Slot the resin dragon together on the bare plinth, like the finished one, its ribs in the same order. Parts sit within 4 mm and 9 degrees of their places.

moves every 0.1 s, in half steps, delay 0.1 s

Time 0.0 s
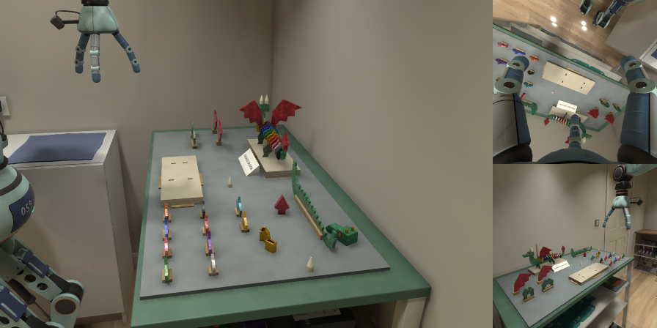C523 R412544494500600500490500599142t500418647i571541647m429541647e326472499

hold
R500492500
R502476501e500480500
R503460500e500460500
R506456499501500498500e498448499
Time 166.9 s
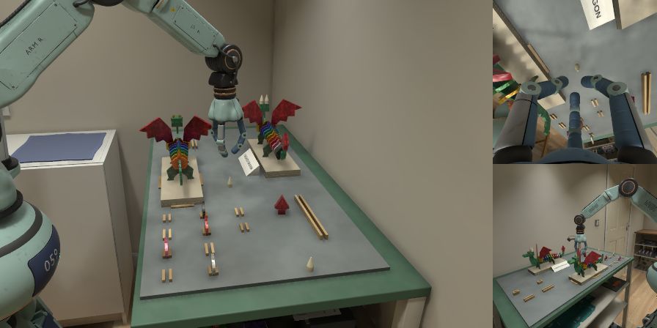C523 R487602506502600498570498428024t500480647i517510646m483510647e428494461

R505552494502508501500
R502528497
R501512498
hold
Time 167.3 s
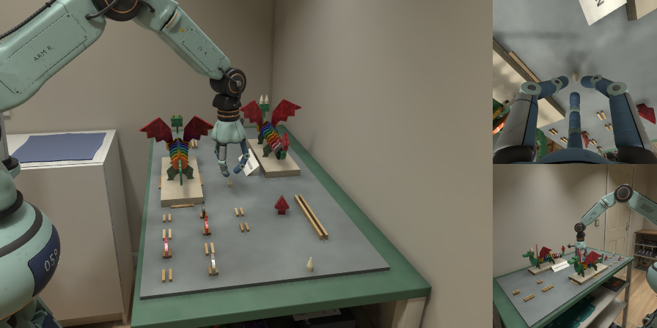C523 R488615504500600499565499424024t500480647i517510646m483510647e433500463

hold
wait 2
R501510498
R501522496
R501530498
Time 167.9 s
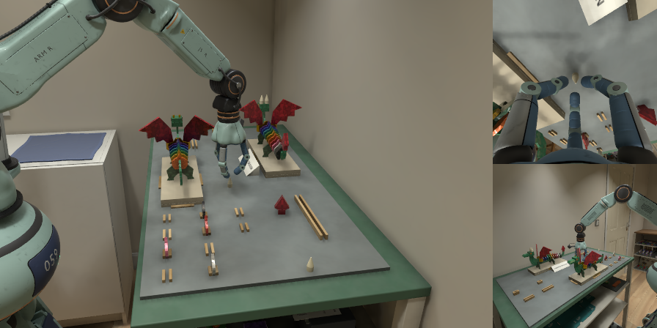C523 R488616504501600500565499424024t500480647i517510646m483510647e433500463

R500532500
R500528500
R500522500
R500512500
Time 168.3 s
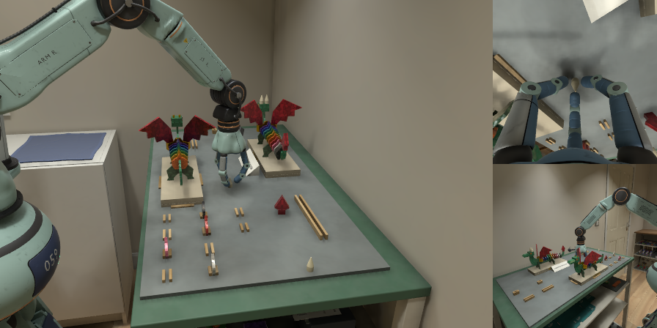C523 R488622504500600499565499424024t500480647i517510646m483510647e435503464

hold
hold
Rt500505500i496498500m505497500
hold
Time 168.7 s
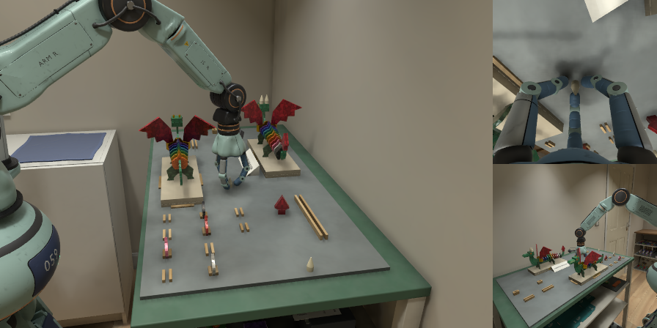C523 R488624504500600500565499424024t500480647i517510646m483510647e436504464

Rt500505500m505497500
Rt500505499i496498500m505497499
Rt500505500i496498501m505497500
Rt500505500i496498500m505497500
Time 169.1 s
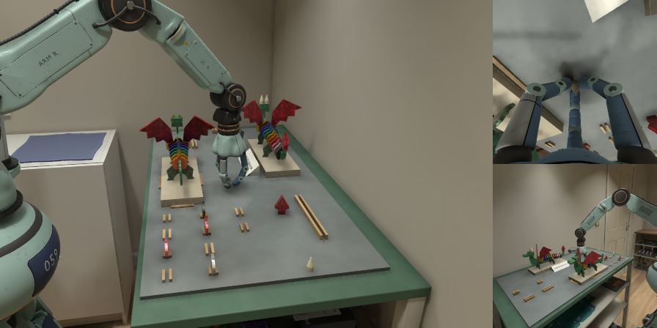C523 R488624504500600500565499424012t500486647i513508647m489507647e436504464

Rt500502499i497498498m504498498
Rt500505496i493496495m508495494
Rt500508495i489493493m512493492
Ri489494493m511494493
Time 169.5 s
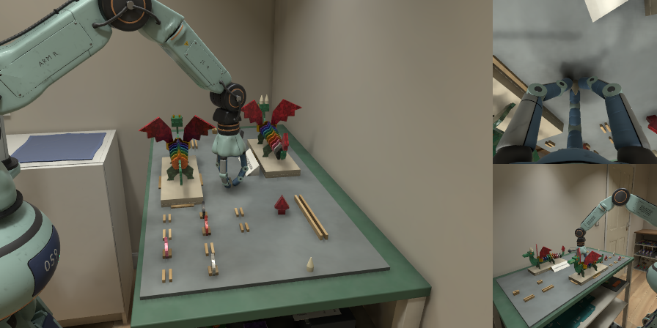C523 R488624504500600500565499424010t500487646i512507646m490506647e435504464

Rm510495494
hold
Ri490495494
R500492500
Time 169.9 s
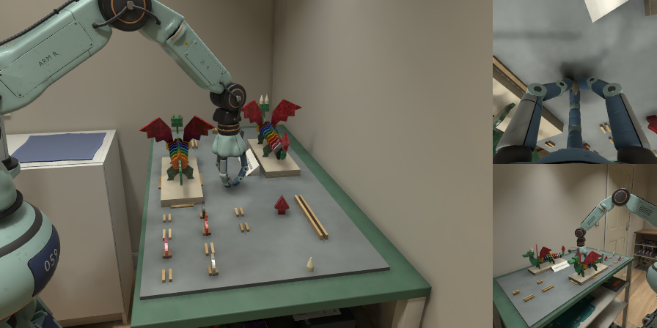C523 R488624504500600500565499424009t500488646i512507646m490505646e436504464

R500484500
R500484500
R500488500
R500492500
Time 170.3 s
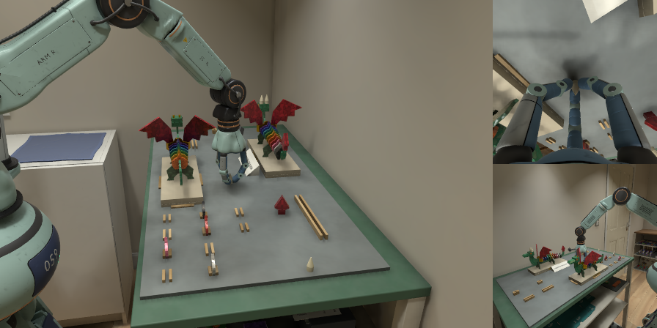C523 R488621504501600500565499424009t500488646i512507646m491505646e435503464

hold
hold
hold
R496482505502494501500
R491460508502488501500
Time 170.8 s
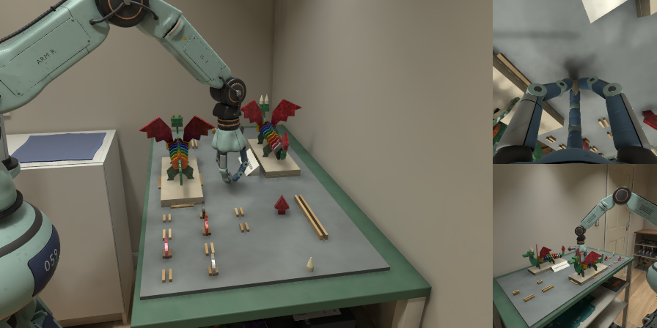C523 R488620504501600500565499424009t500488646i512507646m491505646e434502463

R483436513500478500500
R479418519500468500500
R473408523499464502500
R472406524499464502500
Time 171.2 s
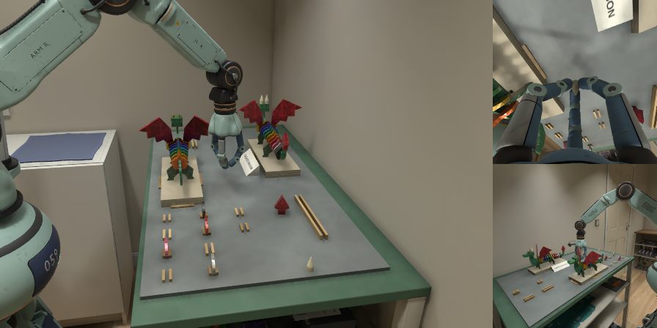C523 R485607507500600500576500435009t500488646i512507646m491505646e429495462

R472404524500462500500
R472404524500462500500
R471410526499462502500
R466420529499462502500
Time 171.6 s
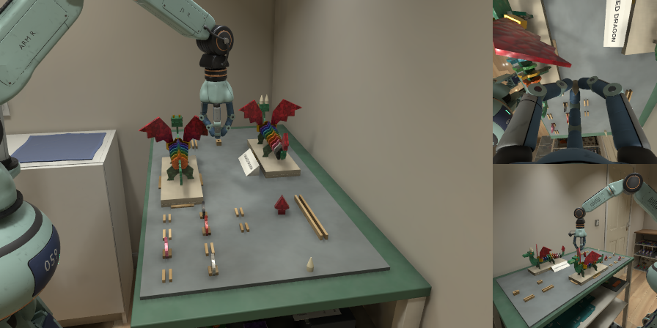C523 R479586512501600500591500459009t500488646i512507646m491506646e420486459

R457434538499462502500
R447454545499464502500
R436478557499462502500
R428494564500462500500
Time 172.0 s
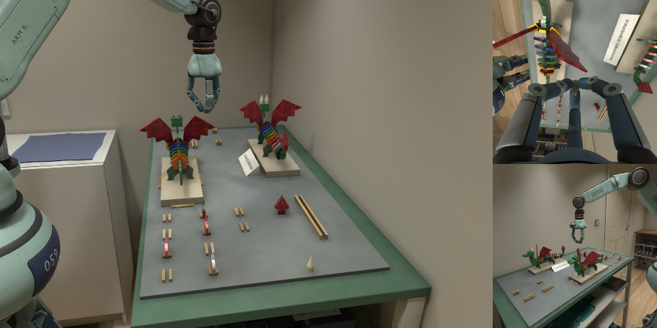C523 R470572520500600500599500487009t500488646i512507646m491506646e414482460

R427508565500464500500
R425518564500462500500
R430526561499464502500
R438530554500468503500
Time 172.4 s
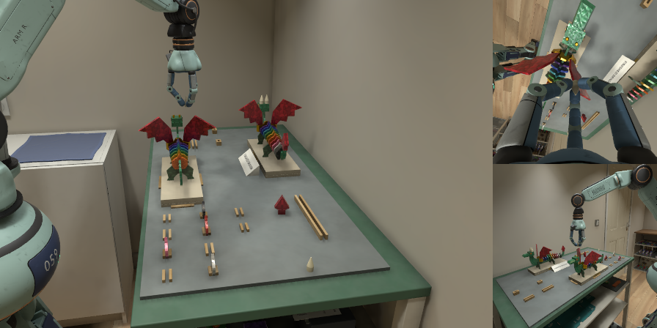C523 R454573534500600499599500515009t500488646i512507646m491506646e408483466

R455526541502476501500
R471516526502484501500
R486506512
R495502504500498500500
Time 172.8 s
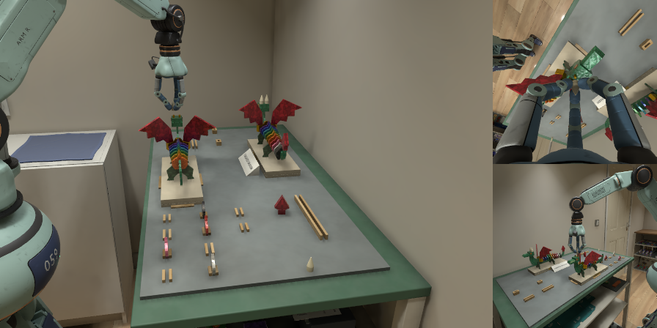C523 R444578543500600499594501534009t500488646i512507646m491506646e405485472

hold
hold
hold
R504508498503500502500
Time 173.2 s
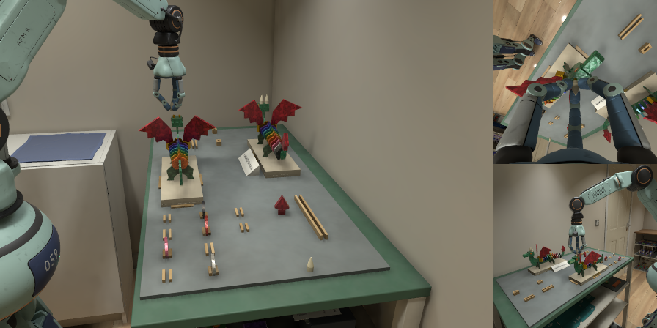C523 R443578544500600499594501535009t500488646i512507646m491506646e405485472

R505516496504500505500
R505518496504500505500
R502518497
R501518498
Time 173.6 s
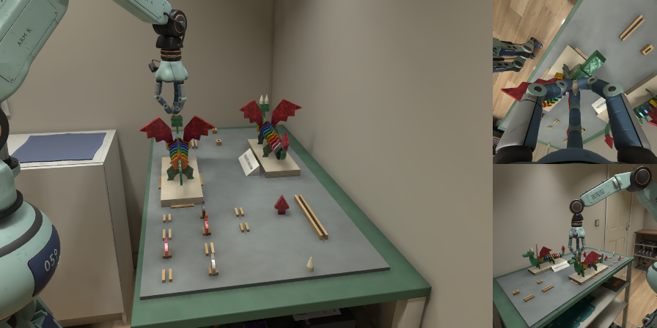C523 R444581543497600501594503535009t500488646i512507646m491506646e406486472

R500518500
hold
Rt501508496i490494495m509495495
R500502500
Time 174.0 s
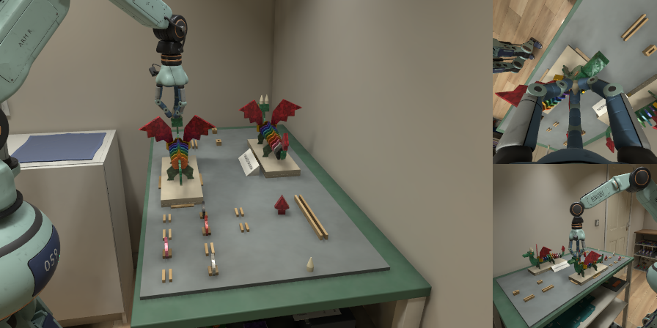C523 R444584543497600501594503535009t500488646i512507646m491505646e407487473

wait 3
Rt500504498i495497498m504497498
Rt500501500i499500500m501500500
Rt500498500i502501500m498501500
Rt500496500i503502500m497502500
hold
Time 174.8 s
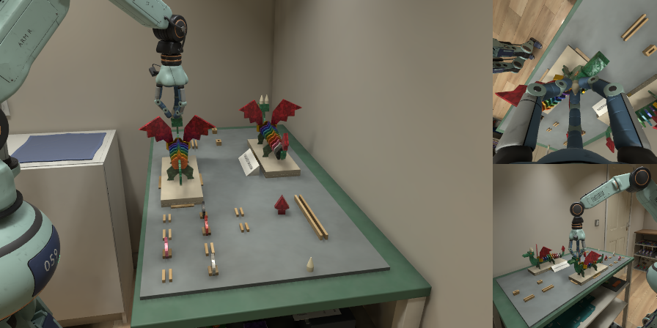C523 R444584543497600501594502535012t500486646i514507646m490506646e407486473

Rt500498500
hold
hold
R500490500m498501501
R500472500
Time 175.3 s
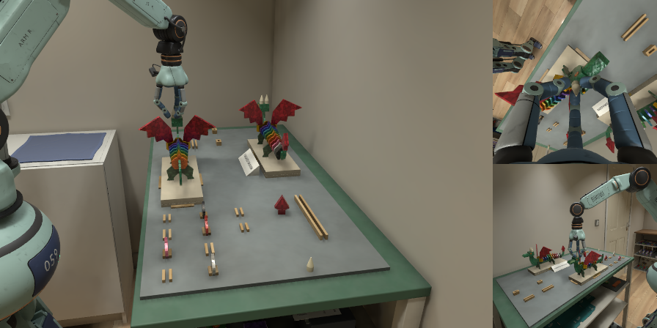C523 R444584543497600501594502535016t500484646i516508646m488507646e407487473

R502450497t500497500m495502500
R504436491500502500500i501501500m496502500
R518444469500510500500
R542470436500522500500
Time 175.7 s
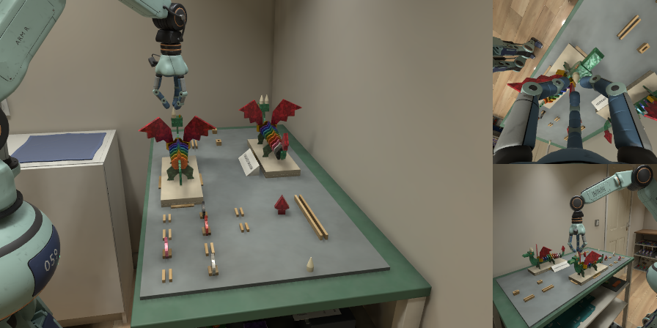C523 R444575542497600502594502534021t500481646i516509646m485509646e406484470

R559492414500528500500
R563500407498530499500
R563500407498530499500
R562500409498530499500
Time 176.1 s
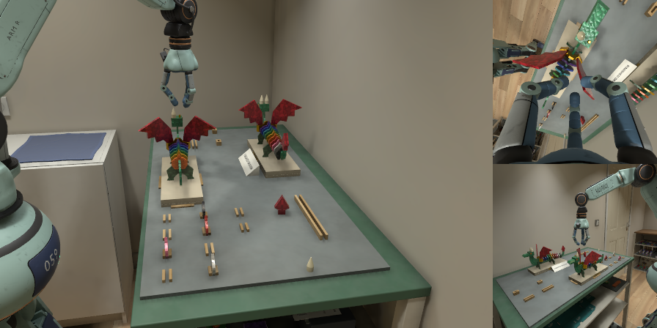C523 R455571525498600502599502516023t500481646i517509646m483509646e407478459

R562500409498530499500
R563500407498530499500
R562500409498528499500
R562500409498530499500
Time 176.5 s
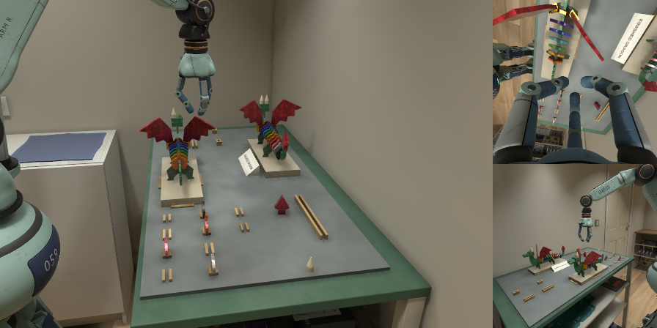C523 R469571505499600502600502493023t500481646i517509646m483510646e410475450

R562500406498530499500
R562500406498530499500
R563500407496530499500
R562500409496530499500
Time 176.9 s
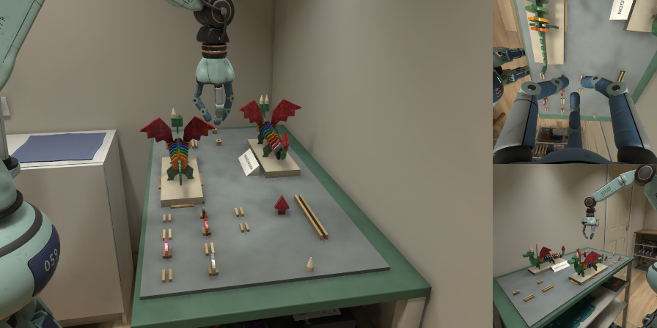C523 R482571485499600502596501471023t500481646i517509646m483510646e414475442

R562502409498530499500
R562504409498528499500
R560512408498530499500
R561522411498530499500
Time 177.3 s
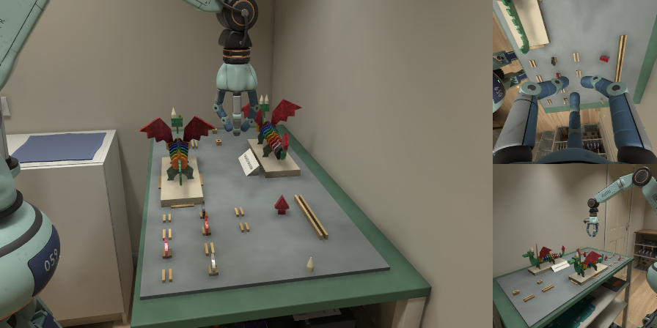C523 R496571465499600501587501450023t500481646i517509646m483510646e420477436

R559534414498522499500
R556546417498510499500
R554556420
R550564425498500499500
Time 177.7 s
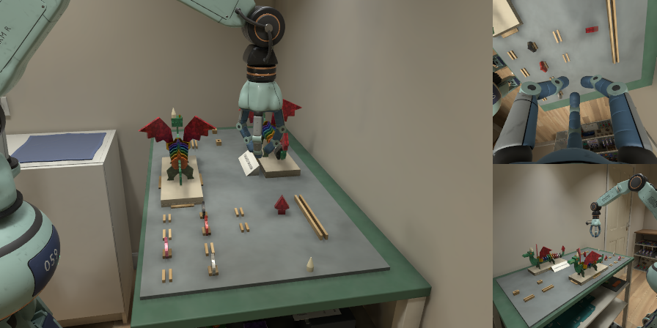C523 R508578446500600501578501437023t500481646i517509646m483510646e429483431

R547570430
R545574432
R547576433
R546576434
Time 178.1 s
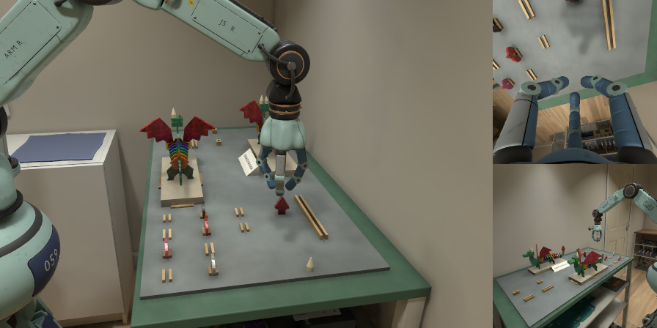C523 R519593430499600500578501437023t500481646i517509646m483510646e441493425

R545572436
R542568436
R534558448
R523542465
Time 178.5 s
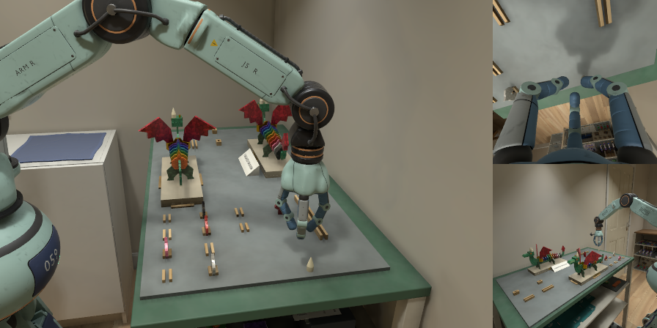C523 R528609416499600500578501437023t500481646i517509646m483510646e451508418

R513524479
R506508492
hold
hold
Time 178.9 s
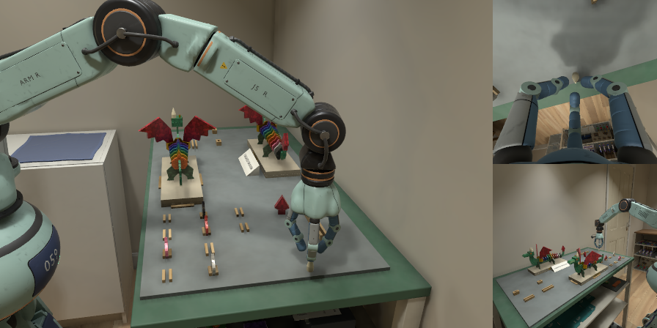C523 R532615411500600500578500437023t500481646i517509646m483510646e454514416

hold
hold
R500510500
R498522499
R498530499
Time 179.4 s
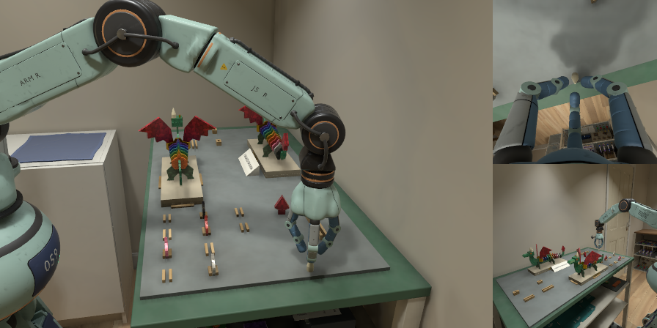C523 R532616411500600500578500437023t500481646i517509646m483510646e454514416

R501532498
R500528500
R500522500
hold
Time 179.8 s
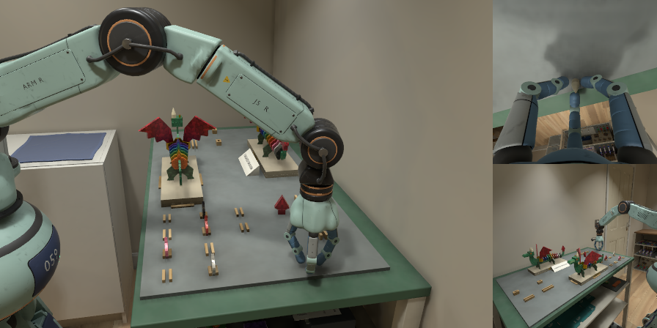C523 R532623410500600500578500437023t500481646i517509646m483510646e456517416

R500504500
Rt500504500i497498500m504498500
hold
Rt500504500i496498500m504498500
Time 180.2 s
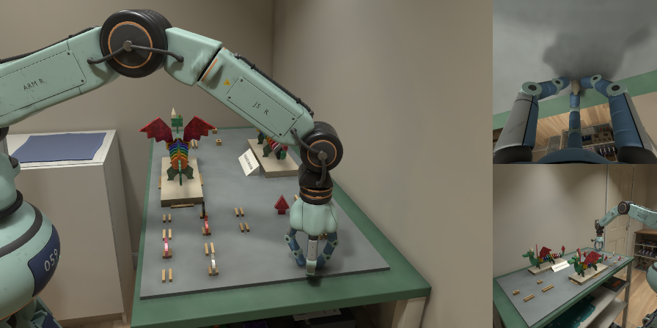C523 R532624410500600500578500437020t500482646i516509646m485509646e456518416

Rt500504500i496498500m504498500
Rt500504500i496498500m504498500
Rt500504500i496498500m504498500
Rt500501499i498499499m502499499
Rt500504497i494497496m506496496
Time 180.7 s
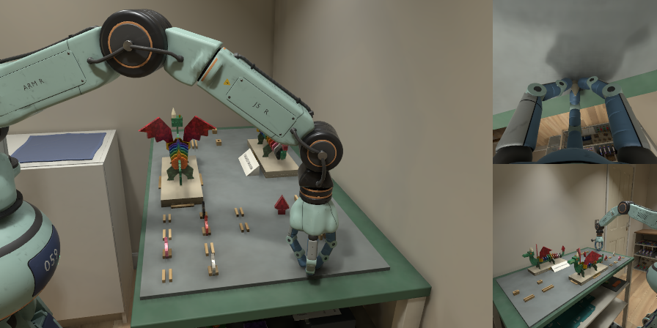C523 R532624410500600500578500437011t500487647i512507647m488507647e456518416

Rt500507496i490495494m510494494
Rt500508496i490494494m511494493
Rm510495494
hold
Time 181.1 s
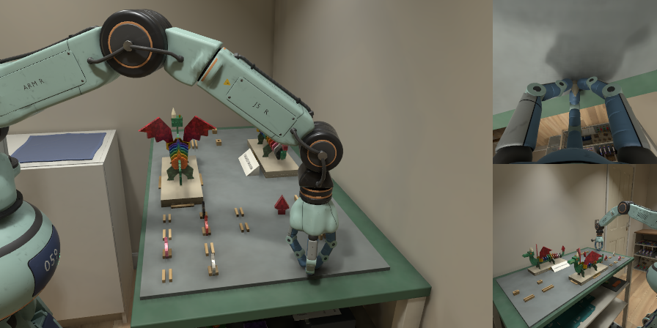C523 R532624410500600500578500437009t500487646i511506646m489506646e456518416

R500498500
R500492500
R500486500
R500484500
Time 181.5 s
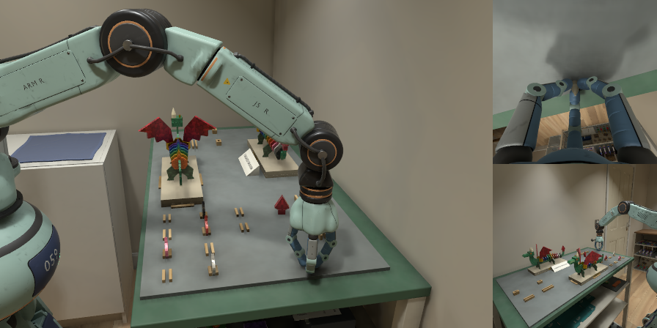C523 R532623410500600500578500437009t500487646i512506646m489506646e456518416

R500486500
R500492500
hold
hold
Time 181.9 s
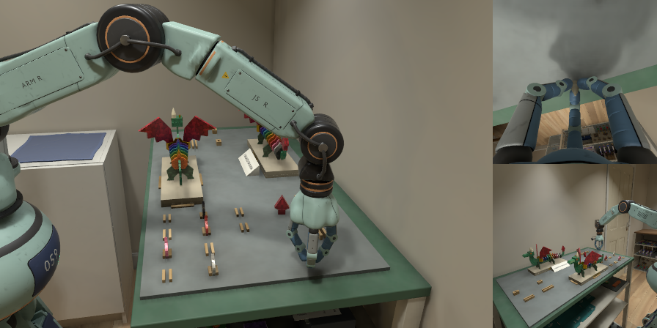C523 R532620410500600500578500437009t500487646i512506646m489506646e455516416

R494484511500496500500
R485466524500488500500
R474446543500478500500
R463434557500472500500
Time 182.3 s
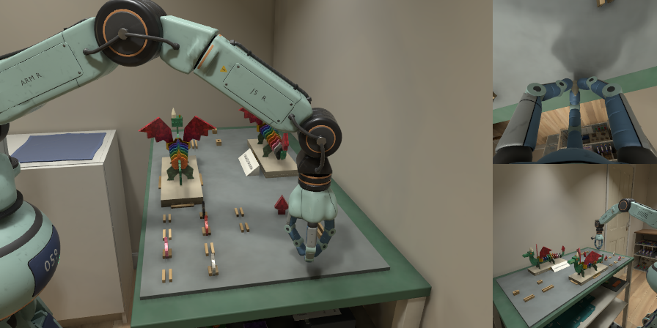C523 R530617413500600500580500440009t500487646i512506646m489506646e454513417

R458424564500468500500
R459422566499466502500
R457420568500464503500
R457422568500466503500
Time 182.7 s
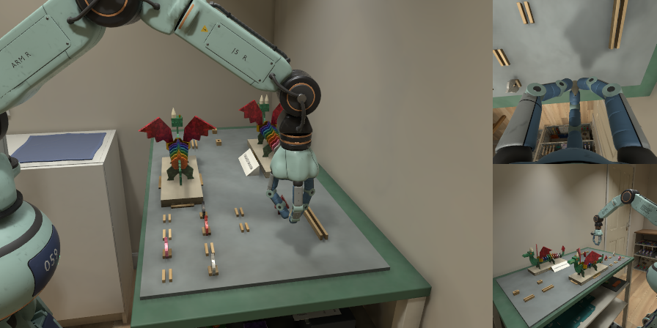C523 R522601426501600500592499461009t500487646i512506646m490506646e445498424

R456424570502466501500
R454426573502464501500
R453434574499464502500
R449444579499464502500
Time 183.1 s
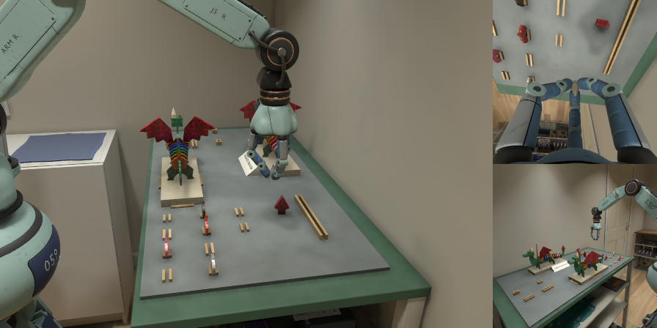C523 R512584441501600500599500486009t500487646i512506646m490506646e434487429

R447456585500464503500
R445466588502464501500
R442478592502464501500
R441490593502464501500
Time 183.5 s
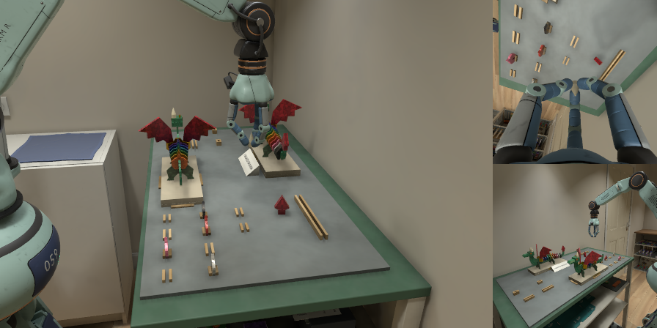C523 R501574460500600500599500514009t500487646i512506646m490506646e424480435

R439496597502464501500
R440500595499466502500
R440500595500466500500
R440500595502466501500
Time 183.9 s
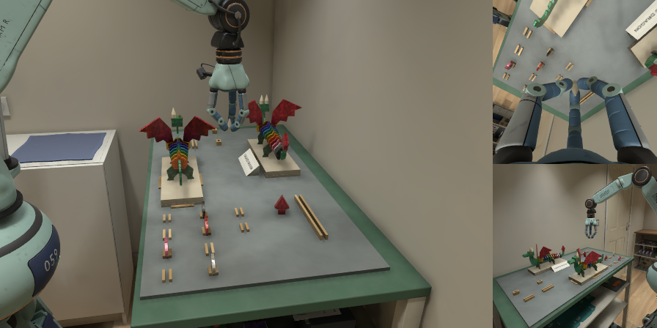C523 R488573480500600499592500539009t500487646i512506646m490506646e417477442

R440498595502466501500
R440500595502466501500
R440500595502466501500
R440500595500464500500
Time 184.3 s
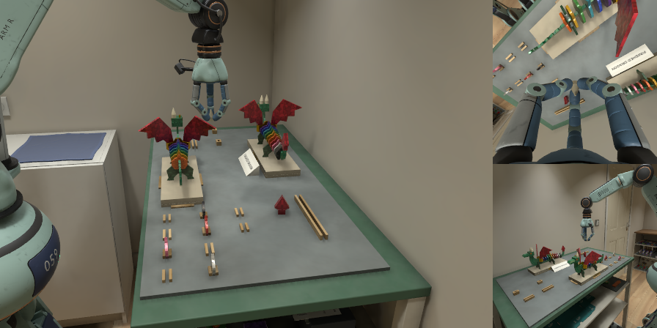C523 R475573501500600500579500562009t500487646i512506646m490506646e413477450

R440502595500466500500
R438502594500466503500
R441504593502466501500
R441510593502466501500
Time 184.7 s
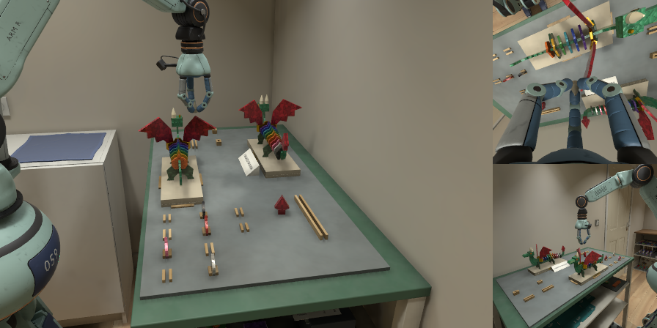C523 R462573521500600499560501580009t500487646i512506646m490506646e410480459

R443516587500468500500
R449518579500470500500
R467520555502478501500
R481520529502490501500
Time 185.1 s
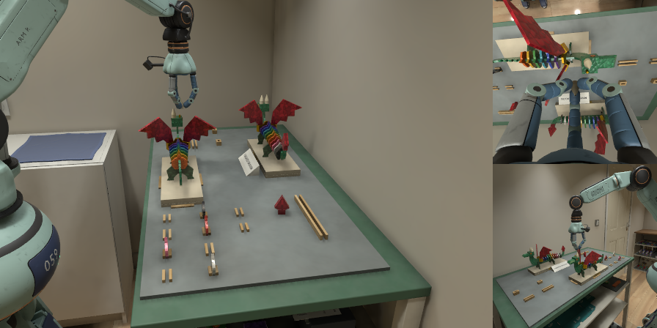C523 R450576540500600498539501592009t500487646i512506646m490506646e408485471

R493512510502496501500
R499504502
hold
hold
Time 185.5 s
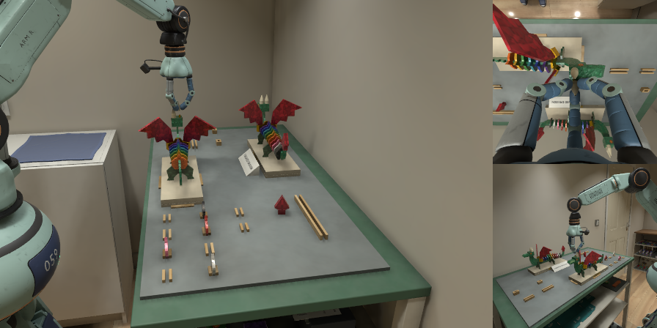C523 R447578544499600499534501594009t500487646i512506646m490506646e407487474

hold
R504506501503500502500i490494494m509495495
R508514499506500505500
R507516498504500505500
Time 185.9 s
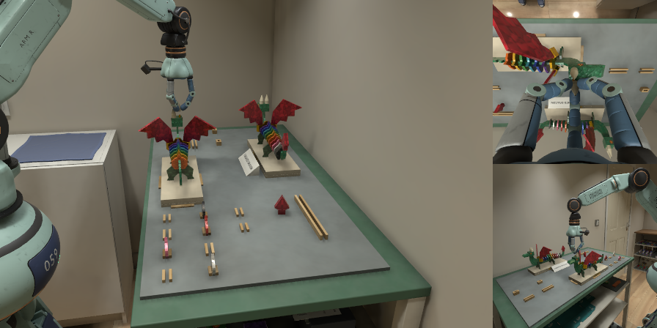C523 R448579544498600501534500594009t500487646i511506646m489506646e408487473

R503516500502500504500
R500518500
R500518500
R500510500
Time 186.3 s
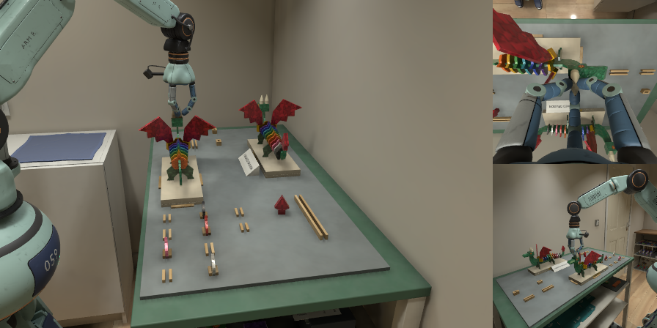C523 R448583544496600502534499594009t500487646i511506646m489506646e409488473

hold
hold
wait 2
Rt500504498i495497497m504498498
Rt500501500i499500500m501500500
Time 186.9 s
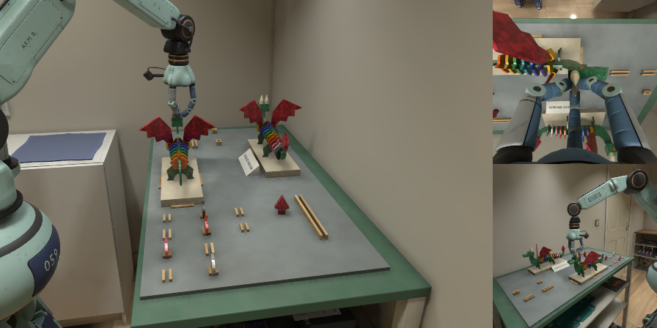C523 R448584544496600502534499594009t500487646i511506646m489506646e410489474

Rt500498500i502501500m498501500
Rt500497500i502501500m498501500
R500502500
hold
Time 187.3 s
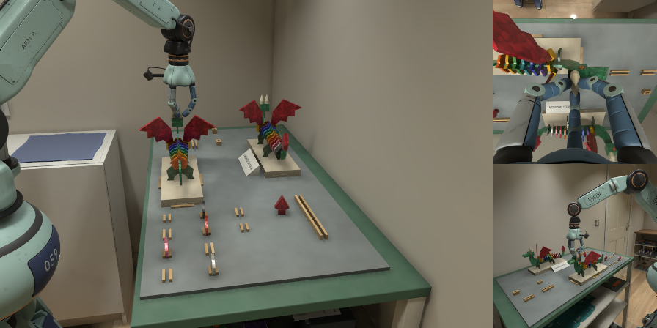C523 R448584544496600502534499594013t500485646i513507646m488507646e410489474

R500490500t500499500i501501500m498501500
R500472500t500498500
R501452498500504500500t500495501i504503501m495503501
R502438494500510500500
